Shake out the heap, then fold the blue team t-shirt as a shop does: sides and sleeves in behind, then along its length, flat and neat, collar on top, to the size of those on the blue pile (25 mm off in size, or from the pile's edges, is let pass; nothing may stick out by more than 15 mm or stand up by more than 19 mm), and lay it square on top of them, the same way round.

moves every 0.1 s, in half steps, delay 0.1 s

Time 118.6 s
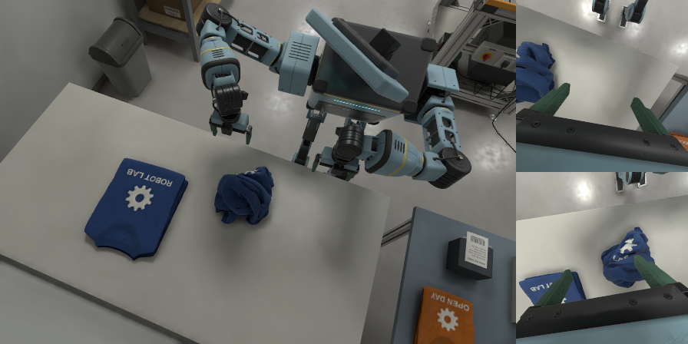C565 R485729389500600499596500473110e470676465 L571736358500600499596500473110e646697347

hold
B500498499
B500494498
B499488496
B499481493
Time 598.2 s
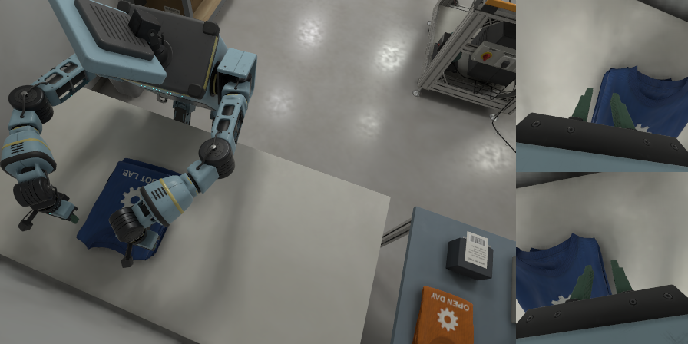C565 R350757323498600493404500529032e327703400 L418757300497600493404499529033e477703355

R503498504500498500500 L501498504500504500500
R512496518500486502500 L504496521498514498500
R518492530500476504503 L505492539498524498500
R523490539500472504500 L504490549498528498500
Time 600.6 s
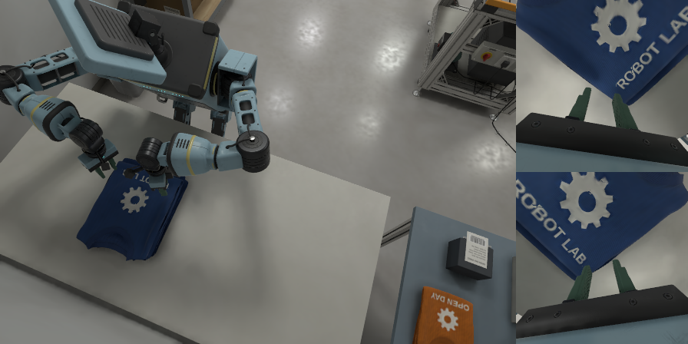C565 R373757368495599487437487424038e310697415 L426757353497599486491513599039e503695357

R513520540500472504500 L513520542498528498500
R513520540500472504500 L513520542499528496500
R513518540500470504500 L511518540499530496500
R513520542501470504500 L511520540498530498500
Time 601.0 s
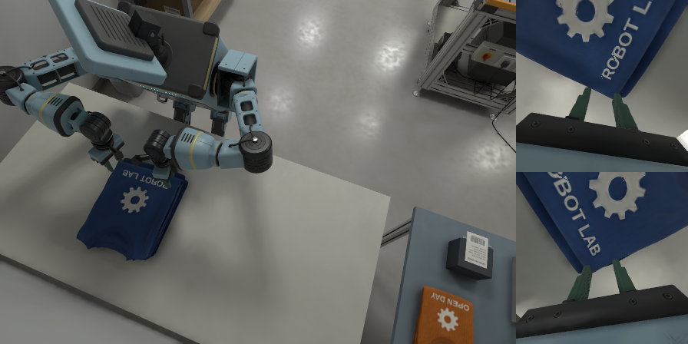C565 R376761377494599485455484412038e309699416 L428761362496599486513515598039e506696357

R511518538502474502500 L511518538498526498500
R506512521500486500500 L507510523498516498500
R501504506500496500500
L500502500
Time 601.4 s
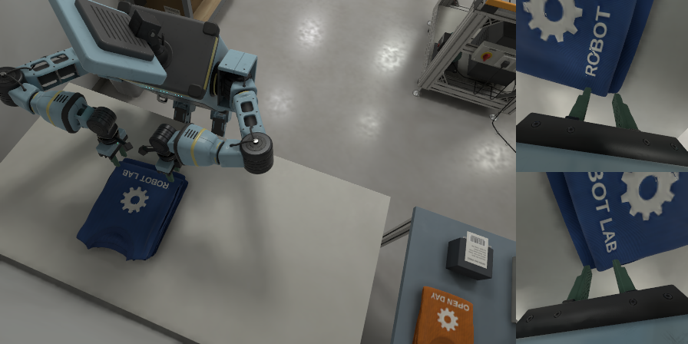C565 R378765383495599484469484406038e308701416 L430764368495599485529516595039e506698357

hold
hold
R500502500 L500502500
R500518500 L500516500
R500534500e503512494 L500532500
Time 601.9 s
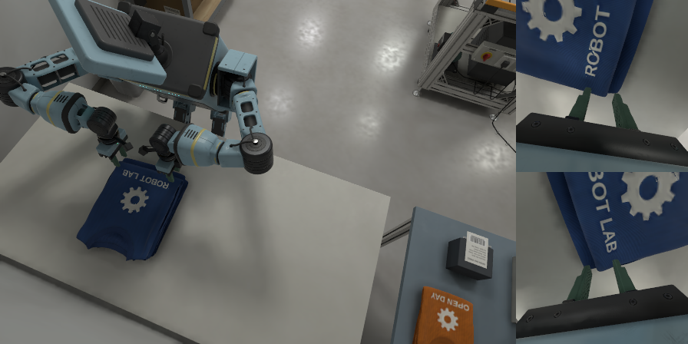C565 R378765383495599485469484406038e308701416 L430764368495599485528516595039e506698357

R500540502 L500540502
R500540502 L500542502
R500542502 L500542500
R500538500500500500494 L500538500500500500494
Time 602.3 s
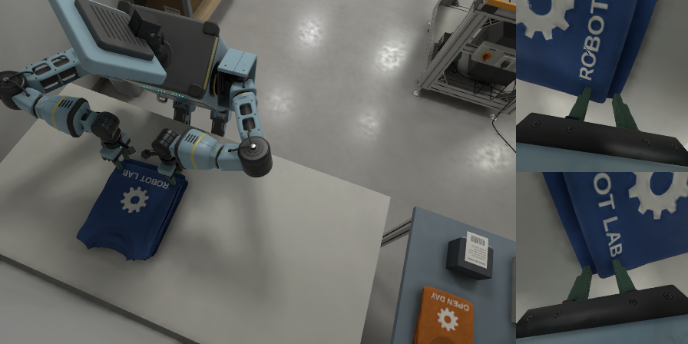C565 R378773384495599485469484406038e308705415 L430772368496599485528516595039e505702356

R500524498 L500524498
R499508496500500500494 L499508496500500502493
R499502496 L499500494
R499502496498500500490 L499502496498500500490
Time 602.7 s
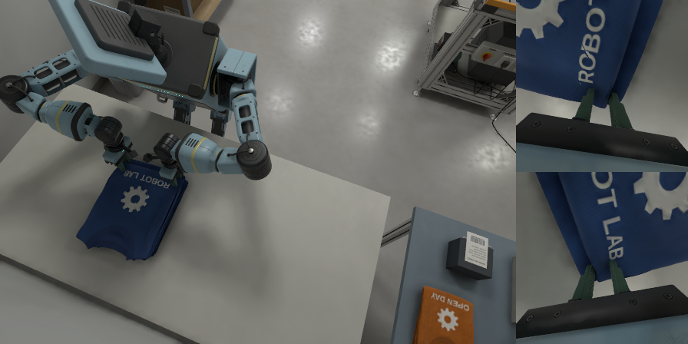C565 R378778383495599484469484406027e309708414 L430777367495599485528516595027e505706355

R499502494498500500490 L499502494498500500490
R497504494500500500494 L499502494498500500494
R497504494500500502500 L499502492
R497504494500500502493 L499504492500500500495e500496500
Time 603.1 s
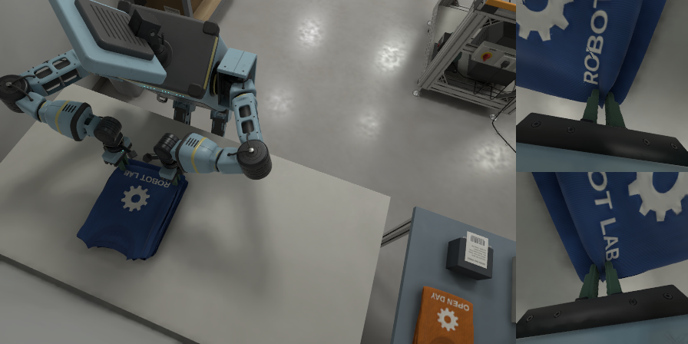C565 R378777382495598483469482407013e309708414 L430777367495598483528518594013e505705355

R497504494500500500493e502496500 L499504492e496496500
R497504492498500500500 L499504492498498500500
R495504489 L497504490
R497504492 L499506492
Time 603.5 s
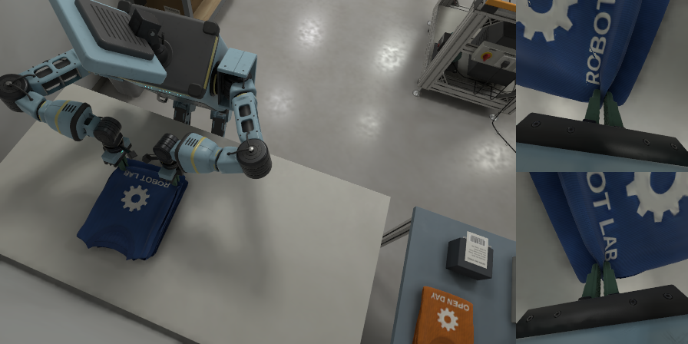C565 R377777381494598482469481407007e309707414 L429777365494598482528519594009e504704355

L499504494500500500500
hold
hold
hold
R498498500498500502500 L502502498498500500500
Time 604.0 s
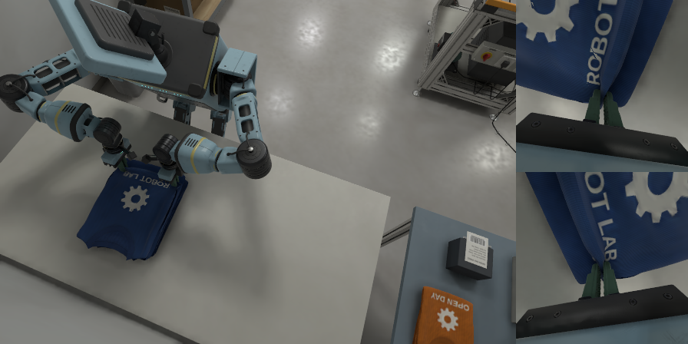C565 R377777380494598482469481407007e309707414 L429777365494598482528519594008e504705355

R500494502496500501500 L504496502496500501500
R501492504496500501500 L503494504494500501500
R501492506496500501500 L503492506
R503494510494500501500 L503494508496500501500
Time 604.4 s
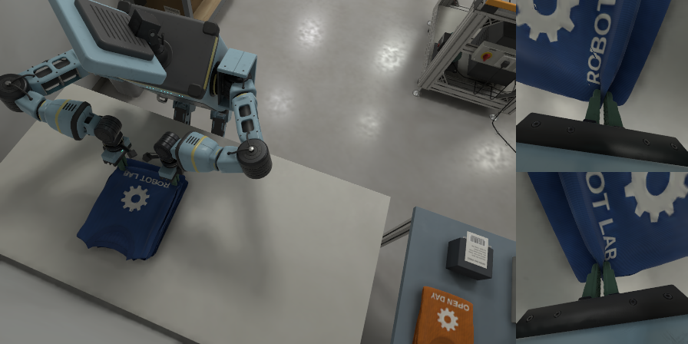C565 R377776381493598479469478407007e309706414 L429776366493598479528522594008e505704356

R503496512494500501500 L504498513494500501500
R504500515496500503500 L506500515494500501500
R504500513496500503500 L504500513496500501500
R504500515494500501500 L504500513496500501500
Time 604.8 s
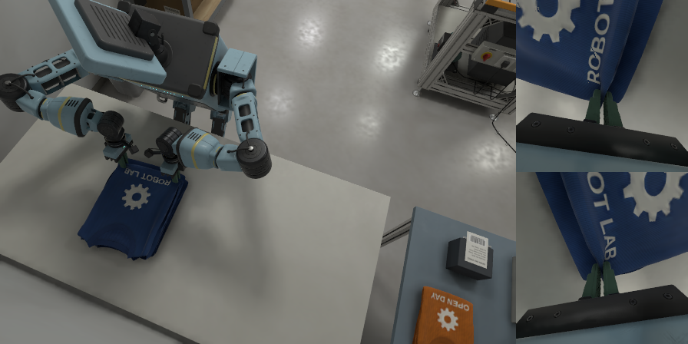C565 R378775384492597475470474408007e309706414 L430775368492597475527526593008e504703356

R504500515494500501500 L504500515494500501500
R504500515496500501500 L504500515494500501500
R504500513496500501500 L504500513496500501500
hold
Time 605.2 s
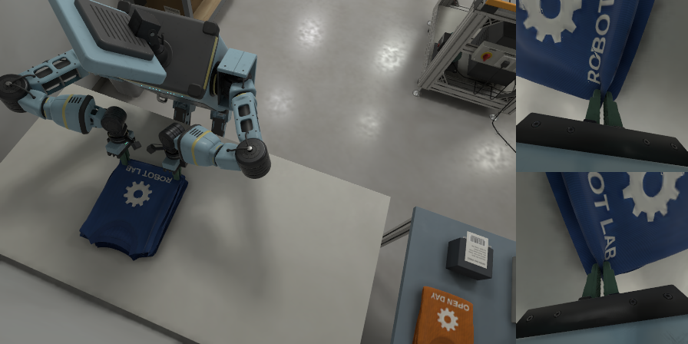C565 R379775387491595471470470409007e310706414 L431775371491595471527530591008e504703355

hold
hold
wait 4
R501500506502500500507 L501500506502500498506
R503498510506500499521 L504498513506500497520
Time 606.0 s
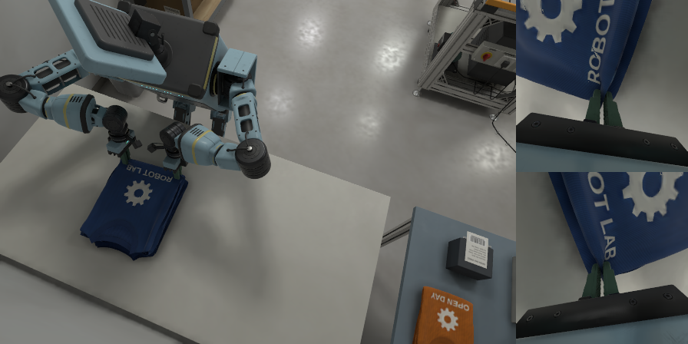C565 R379775387491595471470469410007e310706413 L431775372491595471527530591008e504703355

R504498513508500497500 L504498513508500497500
R504494513510500497500 L504496513510500497500
R504484517513500496500e500498502 L504484515512500497500e506484503
R504468515515500494500e493478509 L504468515515500496500
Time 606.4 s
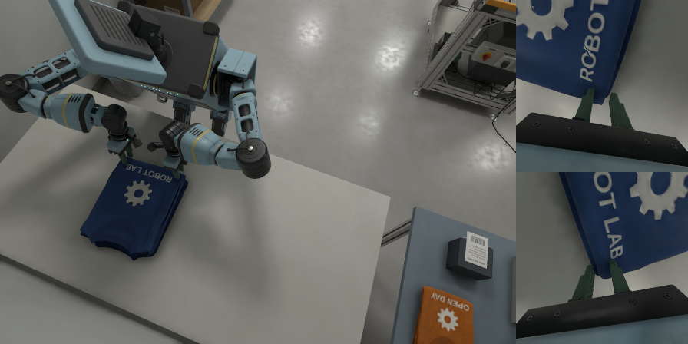C565 R380774390492597478470476408028e310706414 L432774375493597478528523593028e504703356

R498452498513498494500 L498450498514500498500
R493440477509498493503 L493440477512500501504
R492438469507498491500 L492438467510502503500
R490434467505498491500 L490434465510502503504
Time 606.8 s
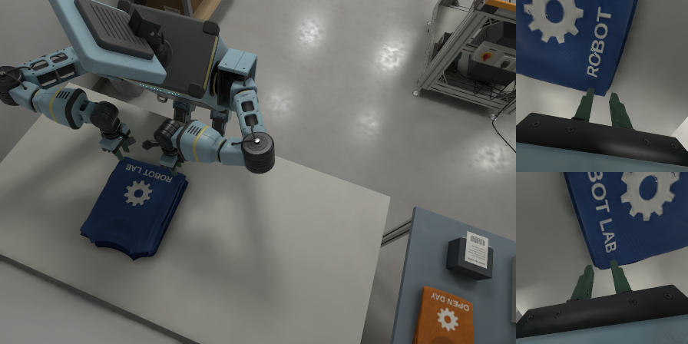C565 R379763388498599486470486406031e307701417 L432763373493599487528514595032e507698357

R490436467505498493500 L490434467510502503500
R490436465505498493507 L488436466507502505505
R487440454503498492500e499476510 L486442454505500507500
R483444443499500492504 L483446443503500506504
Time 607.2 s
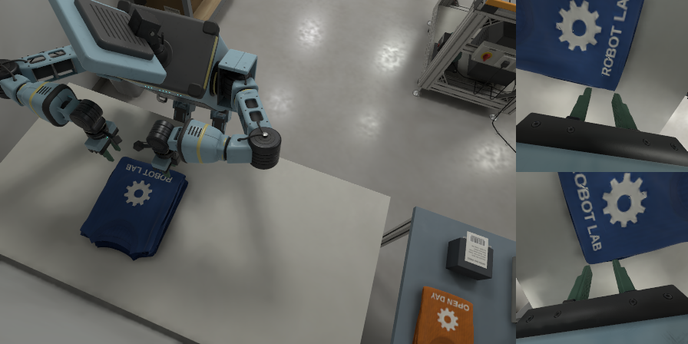C565 R377749381504599489471491405038e306696420 L429749365490599494529509595038e511694359

R481446437497500492500 L481446437503500508500
R480446437497500492504 L480446437503502508505e496484503
R481446437497500492500 L481446437503502508500e490488501
R481446439497500492505 L481446439501500508504e488488501
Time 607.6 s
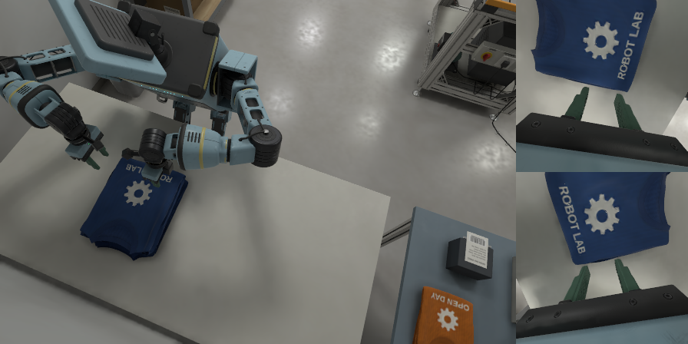C565 R373737368511599488470492405046e306693421 L425737352484599497529508595047e511691360

R481444437495498491500 L481446437501500510500
R481444437495498491504 L480444437501500510504
R481444437497500492500 L480444437503500508500
R483450441497500494500 L481450441503500508500
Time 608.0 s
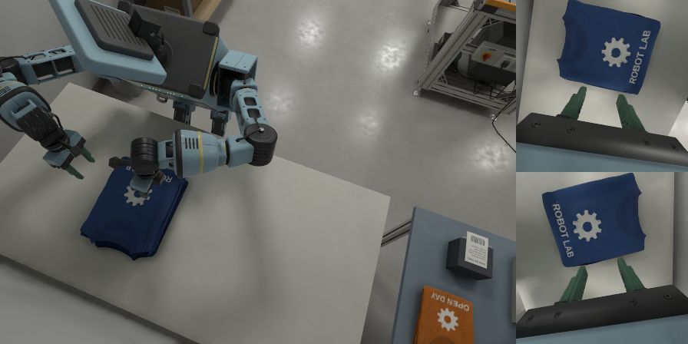C565 R369725354518597486471491405055e309691419 L421725339477597498529509595055e507689360

R489468462499500496500 L490470463
hold
L500498500
hold
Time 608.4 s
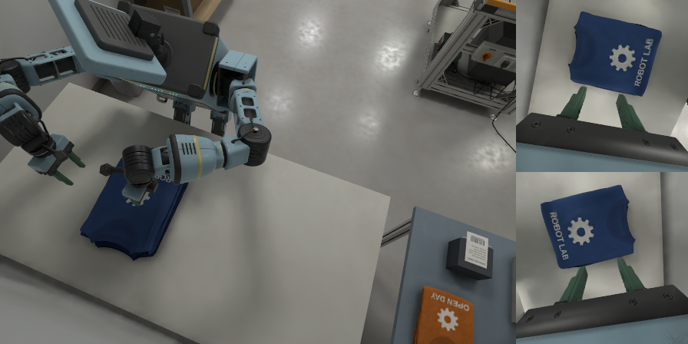C565 R367719348521597485471492405055e313690416 L420719332474597500529508595055e503688359

R500502504498500500503 L501500504498500500503
R507502525494500501500 L507502525494500501500
R516500550487500504500 L514500550487500504500
R520498563483500506500e469486542 L520498563485500506500
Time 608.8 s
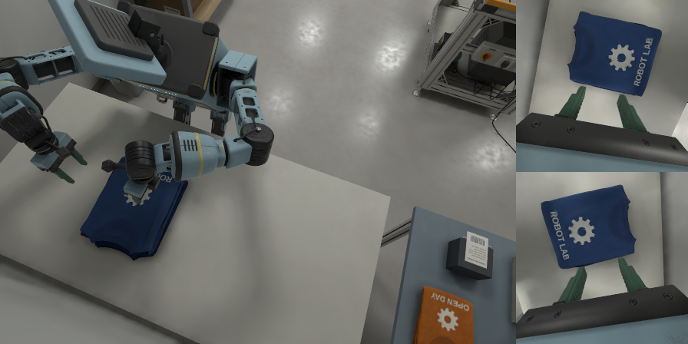C565 R368720351520596482471488405058e311690417 L420720336474596496529512595058e504688359

R520500565485500504504 L522498565485500504504
R519502561485500504500 L519500563485500504500e542490517
R519502561485500504500 L517502560485500504500e538486519
R519500563485500504500 L519500561485500504500e534486518
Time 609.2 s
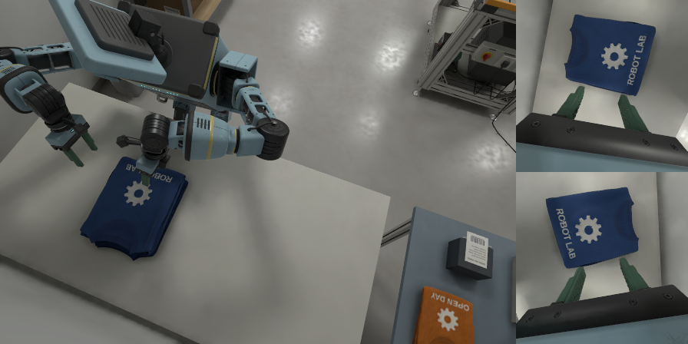C565 R372720365516594470471475407062e305688426 L425719349470594485528524593062e515686363

R519498563487500504504 L520500563487500504504e530488518
R519500563487500504500 L520500563487500504500
R519500557488498503500 L517500557487500504500
R512500536492498501500 L510498535492500503500
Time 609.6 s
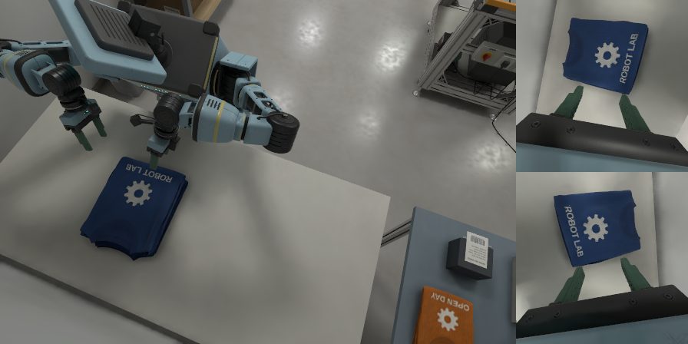C565 R376720379513591460472465411066e301685432 L429719363466591475527535590066e522684367

hold
hold
L500502498
hold
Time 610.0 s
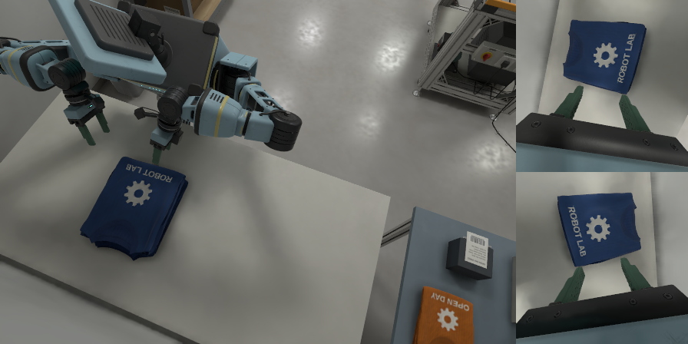C565 R377720381513590458473462411066e301685434 L430719366466590472526538589066e523683368

hold
R500498500
R500498500
hold
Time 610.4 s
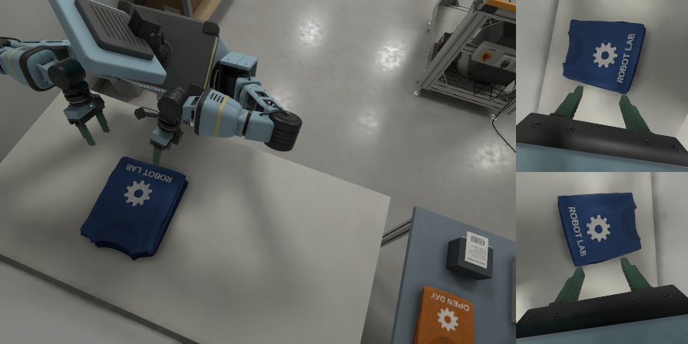C565 R377720382513590458473463411066e301685434 L430719366466590472527537589066e523683368

hold
R491524475506502503503 L493524473505500495504
R480550449514502504506 L488550448509500489507
R474564434518502504500 L484564436510498485500
R474562434518502504504e512526465 L484562436510498485503
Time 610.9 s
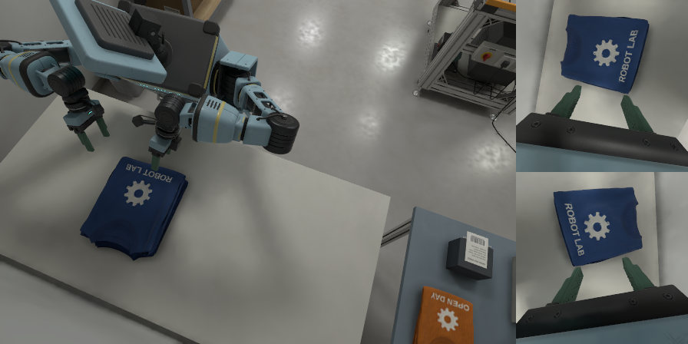C565 R375724377511592462473466410072e301688431 L429724361469592476528533590073e521686366

R475558441515502506500e516520466 L485558440510498487500
R475556441515502506503e519522464 L487558442510498487503
R475558439516502504500e521526462 L487560440510498487500
R475560439516502504503 L485560438512500487503
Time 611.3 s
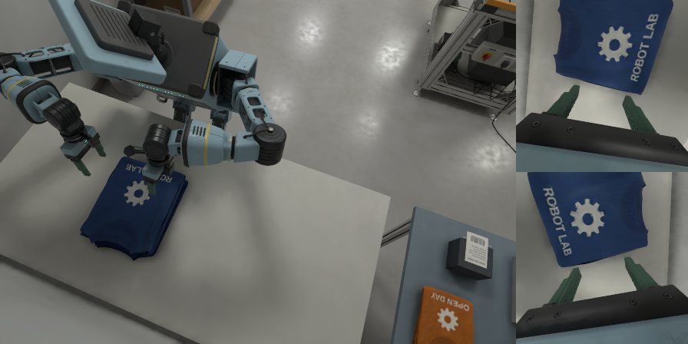C565 R370738363507596475472478407079e305693423 L425738347480596483530523593079e513692360

R475560439515502506500 L485560438512500487500
R475558439515502506503 L485558440510498487503e449520486
R475558439515502506500 L485558440510498487500
R475556439516502504503 L485558440510498487503
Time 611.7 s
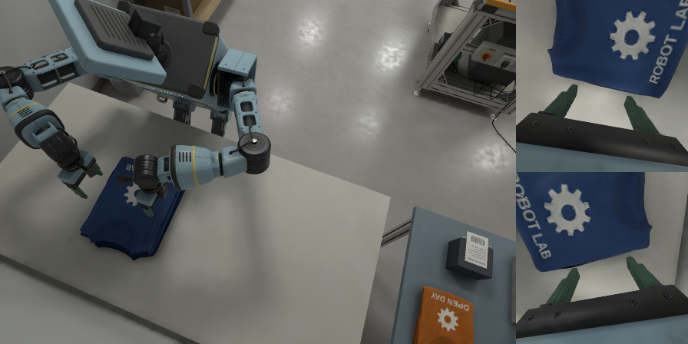C565 R365751349504599487472488405085e311699414 L422751334490599492531511595085e503697356

R475554439514502504500e548522457 L485556440510498487500e466520494
R477556445513502506500 L487558444507498489500e436534492
R486548464 L490550465505500493500
R495548489 L497548490
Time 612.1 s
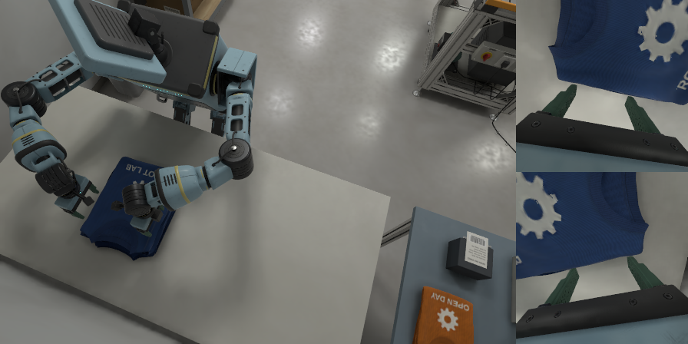C565 R359762336500600499470499404088e321705404 L419762321499600499530502595088e489703354

R500536498 L498536498
R500540502500500500500 L500540502
R500540500 L500542500
R500538500 L500538500
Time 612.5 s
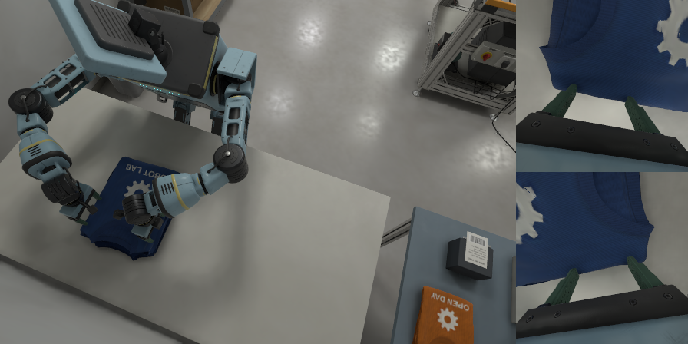C565 R359772335500600500470500404088e322710403 L419772319500600500530500595088e487709354

R500522500 L500522502
R500502500 L500500500
R500468500 L500470500
R501442504 L502442502
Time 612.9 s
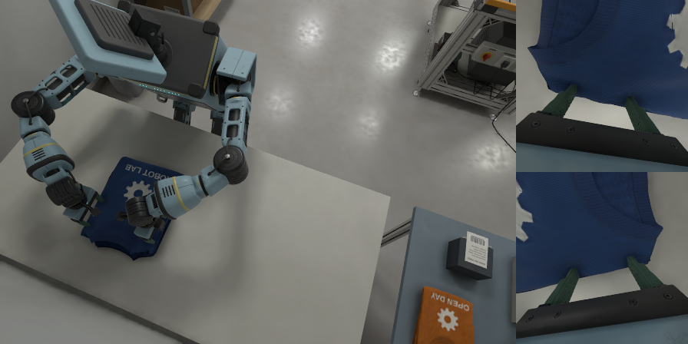C565 R359776335500600500470499405088e323713402 L419776319500600500530500595087e487711353

R507450523 L507450523
R514482546 L514480546
R517498555e471484523 L517498555
R516502550e475488521 L514502552e532488502
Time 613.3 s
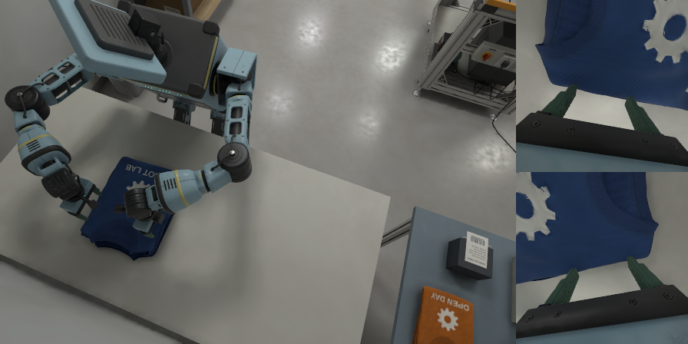C565 R360768340500600500470499404088e319708405 L420768324500600500530500595088e491707354

R510512531 L508512533
R505522511 L503522510
R500530502 L502532500
R500530498 L500528498
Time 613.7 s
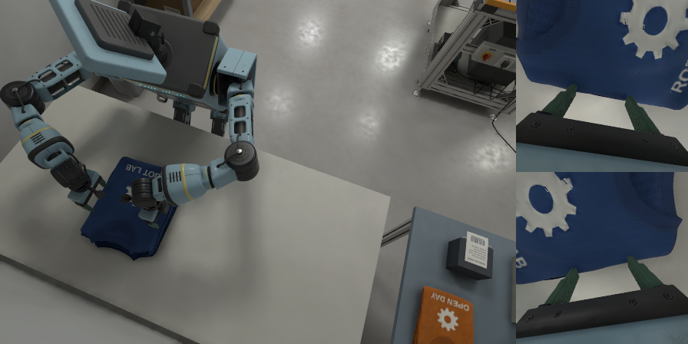C565 R363770347500600499470499404088e316708408 L422770332500600499530500595088e495706354

R500530500 L500528500
R500526500 L500526502
R500516500 L500518500
R500502500 L500502500
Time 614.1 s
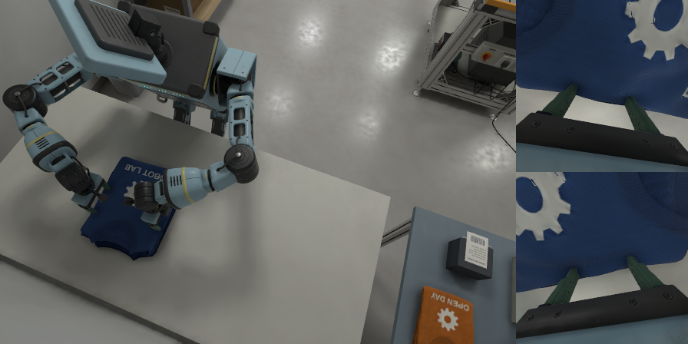C565 R363776347500600500470500405088e316711407 L422776331500600500530500595087e495710354

R500480500 L500480500
R498456500 L500456500
R500440500 L500442500
R502436500498500500490 L498438500500500500490
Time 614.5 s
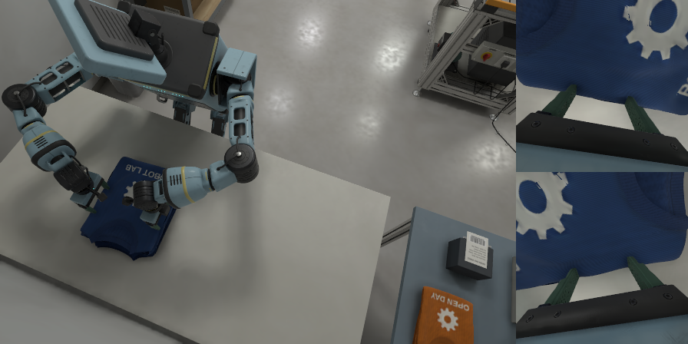C565 R362772347500600500470500405088e316709408 L422772331500600500530500595088e495708354

R506434503497500496493 L496432500500500504493
R512428503493500493491 L492426501497500512495
R514424504489500491500e490464517 L492424503496500514500e519462508
R516422504489500491492 L492422501496500514485
